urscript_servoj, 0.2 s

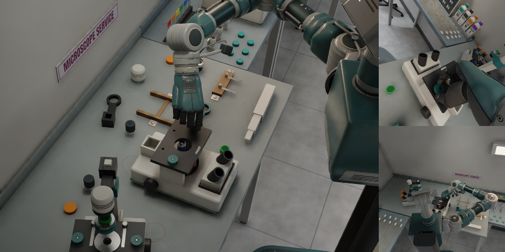R joints 86 60 -87 114 118 -66 -54, 416 -102 152, -1 1 -100, -21 98 1, 8, tips 11 31 125, 21 62 125, 7 45 69, -10 42 62, -21 40 56. Torso joints 640. Base. Camera 385 862 1186, 3 -68 -73, -99 -9 5
servoj([1.4979, 1.0402, -1.5211, 1.9859, 2.0547, -1.1570, -0.9462])
rq_move(235)
set_thumb([0.011, 0.031, 0.125])
set_index([0.021, 0.062, 0.125])
set_middle([0.007, 0.045, 0.069])
set_ring([-0.010, 0.042, 0.062])
set_little([-0.021, 0.040, 0.056])
set_torso([0.640])
set_base([0.000, 0.000, 0.0000])

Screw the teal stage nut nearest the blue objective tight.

servoj([1.4979, 1.0415, -1.5208, 1.9860, 2.0546, -1.1575, -0.9463])
rq_move(255)
set_thumb([0.022, 0.050, 0.117])
set_index([0.019, 0.044, 0.118])
set_little([-0.021, 0.040, 0.055])
set_base([0.000, 0.000, -0.0003])
